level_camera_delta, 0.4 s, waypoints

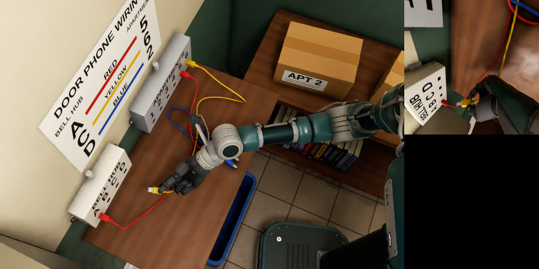R -120 1000 287, -78 -2 -63, -14 98 15, 0, tips 11 36 124, 20 58 126, 7 45 63, -10 43 56, -22 42 51. Base. Camera 1112, -1 91 41, 100 1 0

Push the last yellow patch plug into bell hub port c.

R445502492481530488499t506520493i500480491m500500500r500500500l501499501 B500500500
